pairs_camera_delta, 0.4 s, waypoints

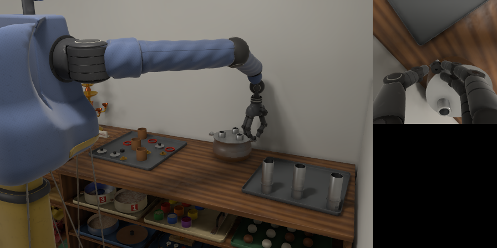R 365 56 1935, 1 94 33, -90 15 -41, 26, tips 0 -25 177, 15 24 178, -15 24 178. Base. Camera 823, -1 -95 -32

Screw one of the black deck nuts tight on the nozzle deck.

position x=-1 y=-2 z=+2 rotation rx=-0.6 ry=-41.8 rz=-14.5 grip=+1 thumb thumb_x=+0 thumb_y=+0 thumb_z=+0 index index_x=+0 index_y=+0 index_z=+1 middle middle_x=+0 middle_y=+0 middle_z=+0 | base forward=+0 left=+0 turn_left=+0.0
